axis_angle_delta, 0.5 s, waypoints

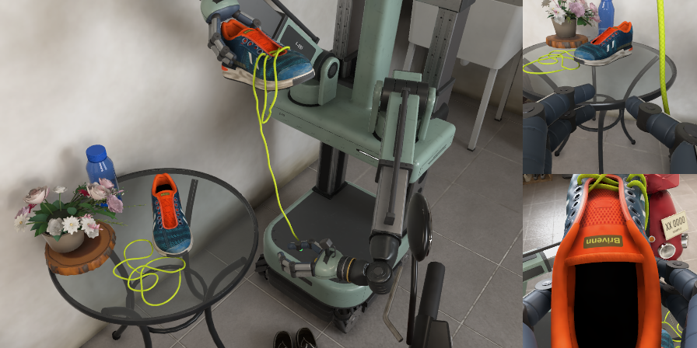R 564 5 1255, 11 77 -62, 99 -15 -1, 73, tips 0 -48 146, 12 43 147, -12 42 146. L 617 191 774, 18 -96 -21, -98 -18 0, 29, tips 0 24 145, 12 -22 146, -12 -22 146. Camera 1319 698 1758, -58 -50 -64, -65 76 1

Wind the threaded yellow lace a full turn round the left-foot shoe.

right position: 0.1 1.0 3.0; rotation: 0.84 -0.19 0.50 3.4; gripper: 5.8; thumb: 0.0 2.6 -0.4; index: 0.0 -2.3 -0.3; middle: 0.0 -2.2 -0.3
left position: 0.0 0.0 0.0; gripper: 3.0; thumb: 0.0 0.0 0.0; index: 0.0 0.0 0.0; middle: 0.0 0.0 0.0
